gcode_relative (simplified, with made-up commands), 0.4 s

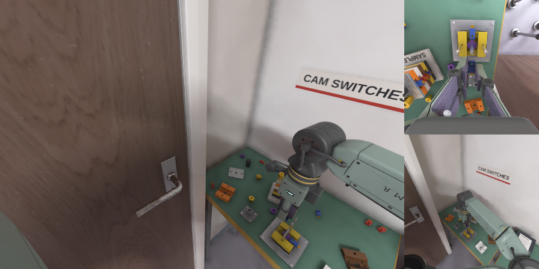R 580 -1 112, 0 0 -100, -96 29 0, 12. Base. Camera 231 48 548, 70 46 -55, 54 -84 0

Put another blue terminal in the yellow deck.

G91 G1 X-0.8 Y0.6 Z-45.1 A0.0 B0.0 C0.0 S7.8
